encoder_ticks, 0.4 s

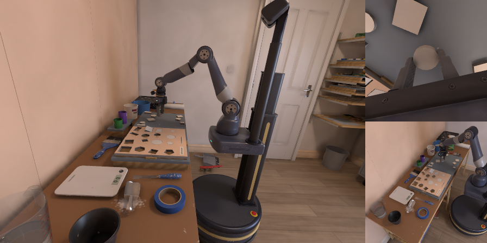R joints 14 38 81 0 61 10, 528 -115 118, 0 -1 -100, -40 -92 1, 42. Torso joints 433. Base. Camera 414 1051 484, -4 -94 -34, -100 2 7
2203,2483,2970,2043,2736,2164,42,433,0,0,2048

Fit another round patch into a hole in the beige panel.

2078,2490,2958,2050,2743,2243,36,433,0,0,2048
